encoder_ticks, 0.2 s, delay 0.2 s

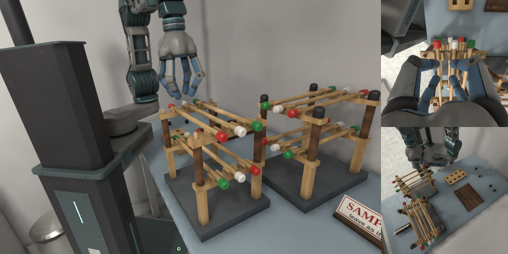R joints 23 111 3 93 0 83 -38, -25 -309 321, -1 -1 -100, -11 -99 1, 39, tips 0 -29 157, 29 0 157, 0 29 158, -29 0 158. Torso joints 589. Base. Camera -566 -477 431, 89 25 -37, 23 -97 -10
2307,3316,2087,3109,2049,2991,1617,39,0,-29,157,29,0,157,0,29,158,-29,0,158,589,0,0,2048

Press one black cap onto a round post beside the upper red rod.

2164,3341,1948,3289,2061,2954,1735,39,0,-29,157,29,0,157,0,29,158,-29,0,158,589,0,0,2048
